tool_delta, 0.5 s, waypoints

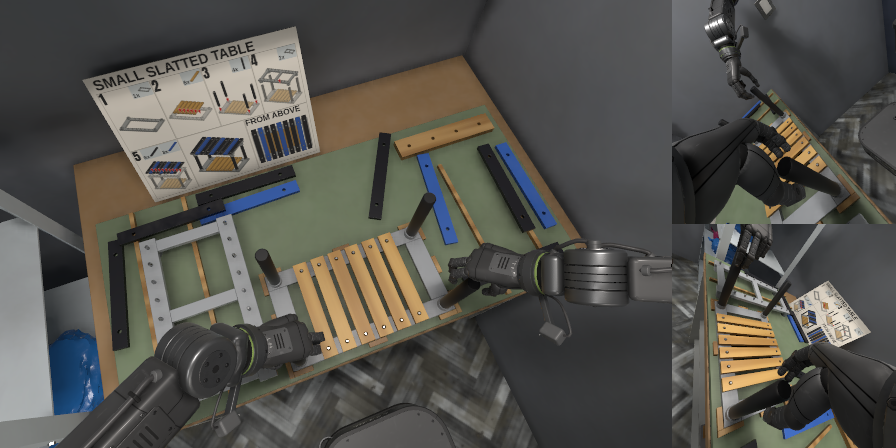R 242 641 158, 1 100 -1, -88 1 47, 42, tips 12 12 105, 20 67 105, 5 67 105, -9 34 55, -18 33 50. L -55 640 45, 0 100 0, -95 0 -32, 43, tips 12 -11 105, 20 -67 106, 5 -67 105, -8 -34 55, -18 -33 50. Base. Camera 847, 2 92 38, 100 -2 0

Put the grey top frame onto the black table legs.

R500500467499500443501t500499500i500500500m500500500r500500500l500500499 L499500468501500457501t500500500i500500500m500500500r500500500l500500499 B500500500
